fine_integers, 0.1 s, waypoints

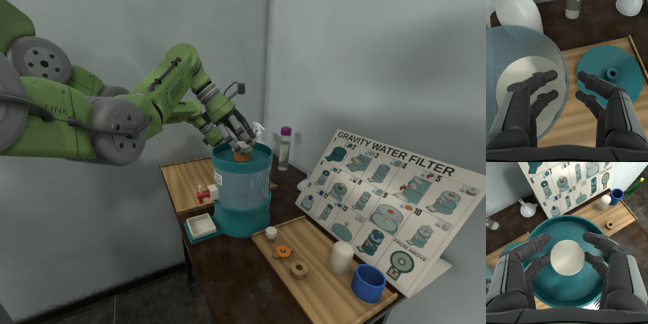R 541 -31 265, 45 -43 -79, -69 -72 0, 48, tips 18 -32 146, 18 32 147, -18 34 147, -18 -34 147. L 702 263 90, 54 -29 -79, -47 -88 0, 29, tips 18 23 146, 18 -23 147, -18 -22 147, -18 23 147. Base. Camera 160 -473 471, 58 70 -42, 77 -64 1
54136,-3051,26520,25616,-10218,8846,4840,1843,-3210,14622,1842,3230,14659,-1842,3379,14667,-1842,-3351,14661,70207,26345,8964,27410,-6903,9490,2917,1847,2257,14643,1842,-2260,14674,-1842,-2213,14696,-1842,2251,14659,0,0,0

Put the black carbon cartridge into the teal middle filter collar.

54168,-3085,24468,25729,-10313,8722,4080,1843,-2810,14622,1842,2730,14659,-1842,2979,14567,-1842,-2951,14561,70191,26372,8981,27382,-7028,9391,1694,1847,1580,14643,1842,-1584,14677,-1842,-1388,14699,-1842,1571,14660,-8,22,-2
